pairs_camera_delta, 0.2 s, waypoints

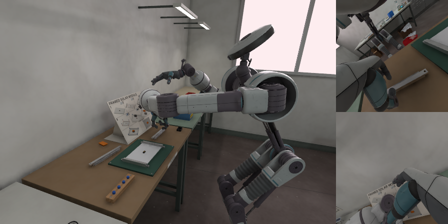R -53 -221 1414, -51 62 -60, -81 -12 57, 119, tips 21 -14 152, 30 130 154, 6 130 155. L -58 123 1409, -2 93 37, -95 -13 28, 16, tips 24 -32 134, 26 -83 136, 9 -54 93. Camera 1385, 4 -95 -30

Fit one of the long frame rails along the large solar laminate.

R: position x=+0 y=+0 z=+0 | L: position x=+0 y=+7 z=+2 rotation rx=+0.0 ry=-0.1 rz=+0.1 grip=+1 index index_x=+0 index_y=+0 index_z=+0 middle middle_x=+0 middle_y=+0 middle_z=+0
